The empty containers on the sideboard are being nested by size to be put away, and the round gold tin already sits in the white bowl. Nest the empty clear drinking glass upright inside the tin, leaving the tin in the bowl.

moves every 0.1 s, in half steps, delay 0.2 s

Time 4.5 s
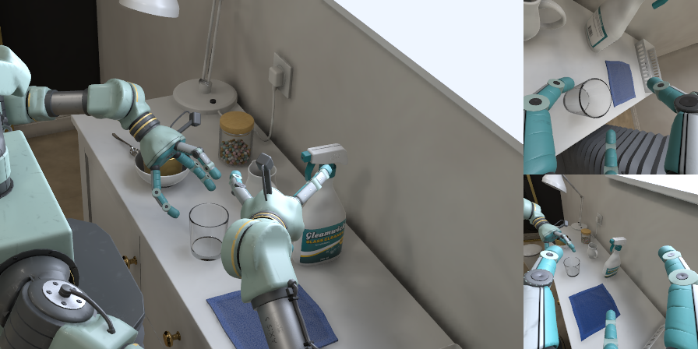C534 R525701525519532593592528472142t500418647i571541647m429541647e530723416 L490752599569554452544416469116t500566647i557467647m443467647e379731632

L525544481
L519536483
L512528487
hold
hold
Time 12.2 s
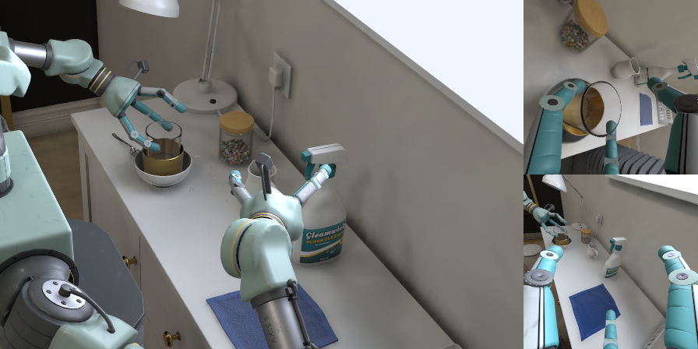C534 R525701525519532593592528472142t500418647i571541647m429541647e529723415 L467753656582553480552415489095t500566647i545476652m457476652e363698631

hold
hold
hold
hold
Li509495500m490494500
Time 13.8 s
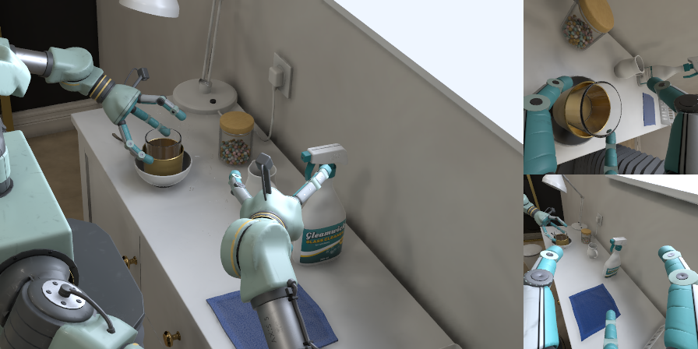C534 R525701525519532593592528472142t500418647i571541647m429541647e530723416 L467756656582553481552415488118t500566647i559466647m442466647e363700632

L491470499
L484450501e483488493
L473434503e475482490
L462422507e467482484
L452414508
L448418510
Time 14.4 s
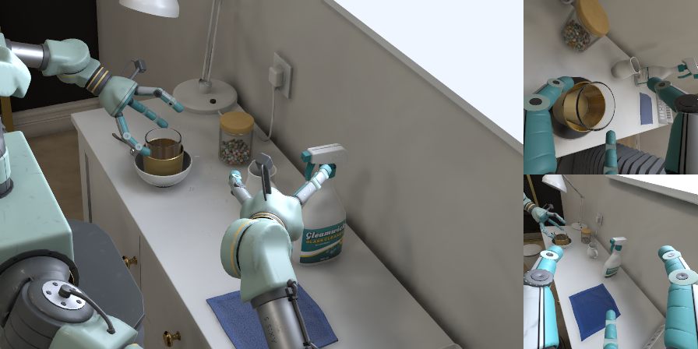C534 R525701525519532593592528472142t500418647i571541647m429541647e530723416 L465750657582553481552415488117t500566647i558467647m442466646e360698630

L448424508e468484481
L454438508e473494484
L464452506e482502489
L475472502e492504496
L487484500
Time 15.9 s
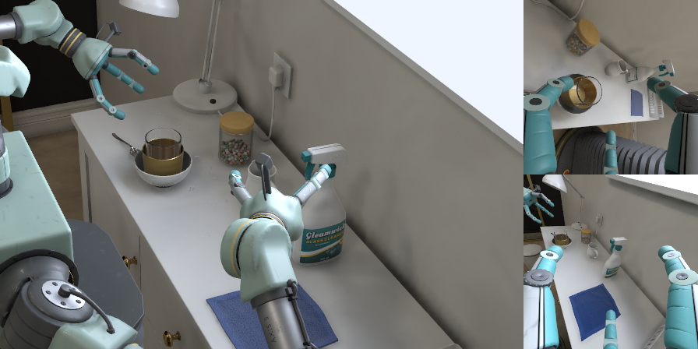C534 R525701525519532593592528472142t500418647i571541647m429541647e530723416 L452731660582553480552415488117t500566647i558467647m442466646e351694625

done
